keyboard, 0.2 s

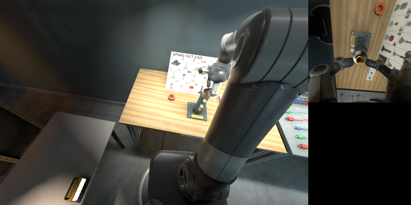R 323 553 486, 0 100 0, 13 0 99, 30, tips 0 -28 158, 30 124 157, 0 25 160, -30 125 157. Base. Head 4 55. Camera 1605, 0 82 58, 100 0 0

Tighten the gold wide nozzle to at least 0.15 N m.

> q22
